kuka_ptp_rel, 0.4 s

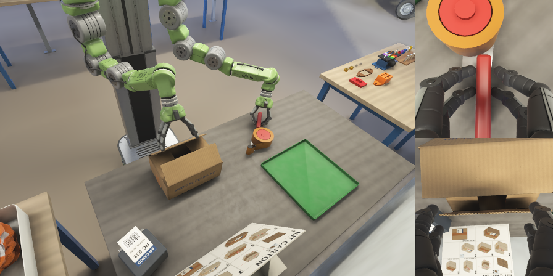R joints -21 3 78 39 32 -119 -32, 621 -29 216, 43 1 -90, -1 100 0, 126, tips 19 -74 146, 18 74 147, -18 73 147, -18 -74 147. L joints 44 19 52 18 62 -106 37, 551 487 38, 34 -32 -88, -68 -74 0, 25, tips 18 21 145, 18 -20 145, -18 -19 145, -18 19 145. Torso joints 653. Base. Camera 1196 -275 910, -56 38 -73, 49 87 7

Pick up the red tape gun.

L: PTP_REL {A1 -0.14, A2 0.15, A3 -0.18, A4 -0.07, A5 -0.11, A6 0.23, A7 -0.04}
L: GRIP(30.4)
L: SET_thumb({thumb_x 0.0, thumb_y -3.5, thumb_z -0.1})
L: SET_index({index_x 0.0, index_y 3.9, index_z -0.2})
L: SET_middle({middle_x 0.0, middle_y 4.7, middle_z 0.0})
L: SET_ring({ring_x 0.0, ring_y -5.0, ring_z -0.1})
